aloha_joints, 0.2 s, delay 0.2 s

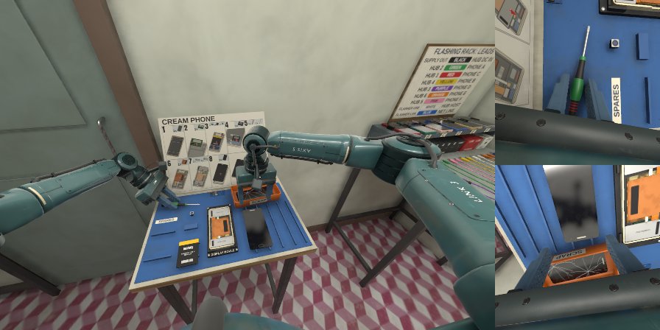R joints 88 30 -91 92 -92 88 61, 482 -106 82, -1 0 -100, -3 100 0, 80. L joints 79 33 -94 56 122 -72 -87, 572 175 16, -9 -54 -84, -98 17 0, 25. Torso joints 388. Base. Camera 116 -16 480, 80 -14 -58, -18 -98 0
[1.384, 0.582, -1.643, 0.973, 2.137, -1.251, -1.515, 0.23, 1.532, 0.515, -1.583, 1.613, -1.600, 1.543, 1.065, 0.73, 0.388, 0.000, 0.000, 0.000]

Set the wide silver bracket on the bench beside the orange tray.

[1.384, 0.582, -1.643, 0.973, 2.137, -1.251, -1.514, 0.00, 1.532, 0.515, -1.583, 1.613, -1.600, 1.543, 1.065, 0.73, 0.388, 0.000, 0.000, 0.000]
